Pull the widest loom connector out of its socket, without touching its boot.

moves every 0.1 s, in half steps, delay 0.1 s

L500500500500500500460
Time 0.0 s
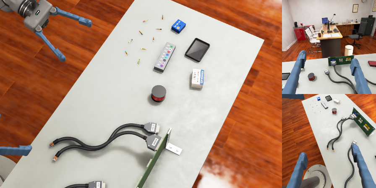C559 R419804399546574548571503429124e370803301 L462794472583520447444522420124e371805577

L510510492502498504460
L524528480504498512460
L546550464506496522460
L564572449510494530500
L575586437512492536500
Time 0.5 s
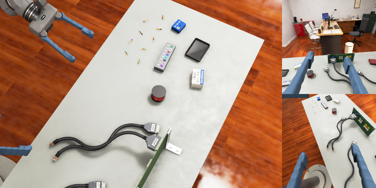C559 R419804399546574548571502429124e370803301 L469801468581530450444519420080e382813570

L579592431514492538500
L579592431514492538500
L579592433514492538500e595524389
L579594435514492536500e585518389
L579594435514492536500e577512389
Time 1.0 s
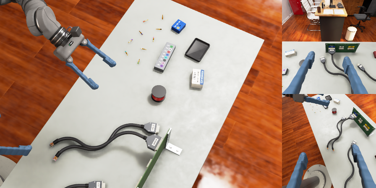C559 R419804399546575548570502429124e370803301 L486821453572556458444510418080e404820547

L579594437512492534500e569506389
L579594437512490534500e561502387
L579594439510490532500
L579596439510490530500
L579596441508492526500
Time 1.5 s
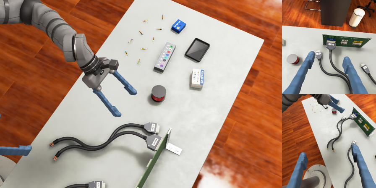C559 R419804399546575548570502429124e370803301 L501839440558574467446504416080e416821527

L579598443506490522500
L568590451502492514500
L556576463500492506500
L536550478
L520526492
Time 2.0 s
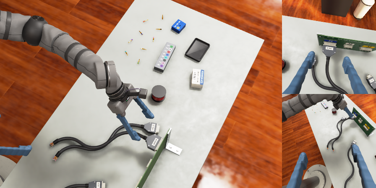C559 R419804399546574548570502429124e370803301 L516858429549582472451500413080e423819501

hold
hold
hold
L504502500500500500491
L514516492
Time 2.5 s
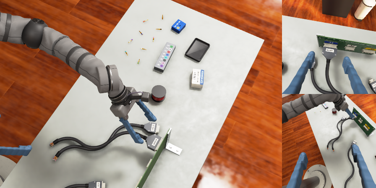C559 R419804399546574548571503429124e370803301 L518860429550582472451500413080e423820501

L524534482
L532550476
L534554478
L530548482
L524540486
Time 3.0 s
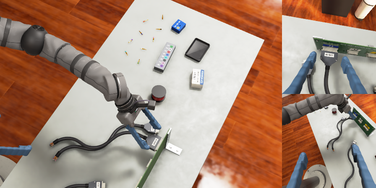C559 R419804399546574548571503429124e370803301 L524869425549582472451500413071e423819491

L518528490
L512518494
hold
hold
hold
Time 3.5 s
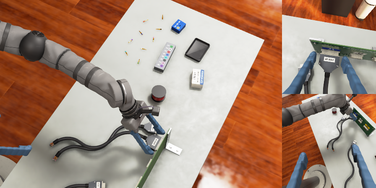C559 R419804399546574548571503429124e370803301 L526873423550582472451500413071e423818486

L500500500500500500472
hold
hold
hold
hold
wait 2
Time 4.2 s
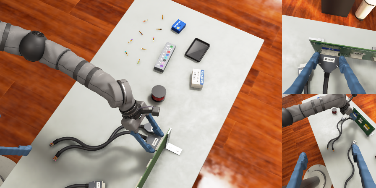C559 R419804399546574548571503429124e370803301 L526873423550582472451500413053e423818486

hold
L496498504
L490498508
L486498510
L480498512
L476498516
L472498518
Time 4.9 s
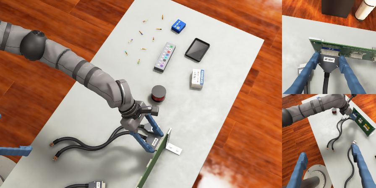C559 R419805399546574549571503429124e370803301 L525873423551581472451500413053e423820489

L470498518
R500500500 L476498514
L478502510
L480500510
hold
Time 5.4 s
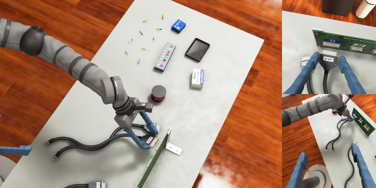C559 R419804399546574549571503429124e370803301 L520872427550582472451500413052e421824497

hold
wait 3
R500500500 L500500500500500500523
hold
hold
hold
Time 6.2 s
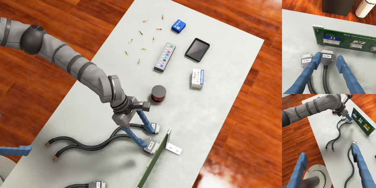C559 R419804399546574548571503429124e370803301 L519872427550582472451500413048e421824497

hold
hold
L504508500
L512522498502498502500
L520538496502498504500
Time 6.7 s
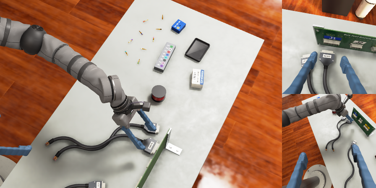C559 R419804399546574548571503429124e370803301 L519874427550582472451500413066e421824496

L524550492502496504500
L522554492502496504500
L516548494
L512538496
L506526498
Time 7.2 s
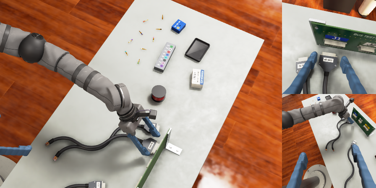C559 R419804399546574548571503429124e370803301 L524884426548584474453500412066e421822486

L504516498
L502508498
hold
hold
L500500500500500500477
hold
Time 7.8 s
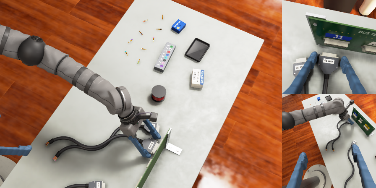C559 R419804399546574548571503429124e370803301 L524886426548584474453500412066e421822485

hold
hold
hold
hold
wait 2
L494486500
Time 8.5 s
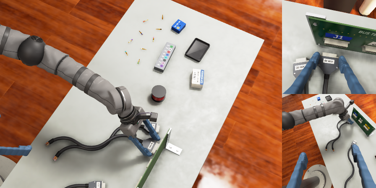C559 R419804399546574548571503429124e370803301 L524886426548584474453500412053e421822485

L488474498
L476472496
L470480490
L468500488
L472516488
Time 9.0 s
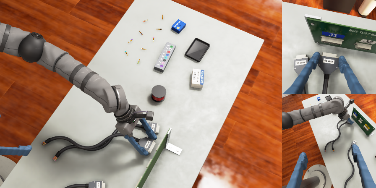C559 R419804399546574549571503429124e370803301 L520882424549584474453500412053e420825490

L480526492
L490524496
L496516500
hold
hold
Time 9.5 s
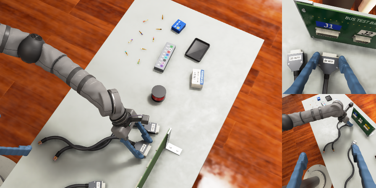C559 R419804399546574548571503429124e370803301 L517886423548584474453500412053e419827491

L500502500
hold
L500502500500500500524
hold
hold
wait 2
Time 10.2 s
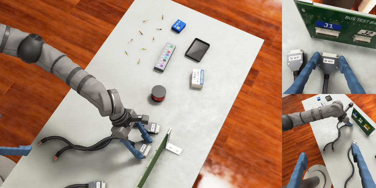C559 R419804399546574548571503429124e370803301 L517886423548584474453500412058e419828491

hold
L500496500
L496482502
L492462504
L484434510
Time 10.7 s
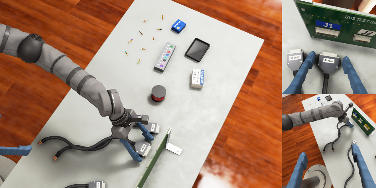C559 R419804399546574549571503429124e370803301 L517885423548584474453500412077e419827492

L478410512
L472394514
L472388516
L474398514
L478416512
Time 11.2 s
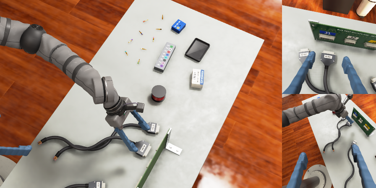C559 R419804399546574549571503429124e370803301 L512865426549583474453500412077e421823501

L486450506
L494474504
hold
hold
hold
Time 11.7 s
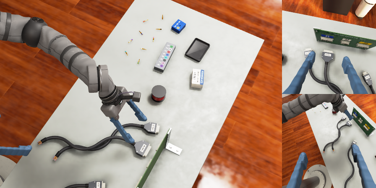C559 R419804399546574549571503429124e370803301 L509856428548584474453500412077e422821503

hold
hold
hold
hold
hold
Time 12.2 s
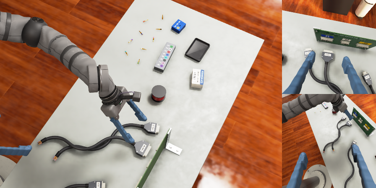C559 R419804399546574548571503429124e370803301 L509856428548584474453500412077e422821503

hold
hold
hold
hold
hold
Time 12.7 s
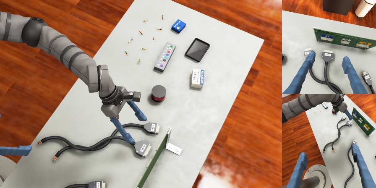C559 R419804399546574548571503429124e370803301 L509856428548584474453500412077e422821503

done
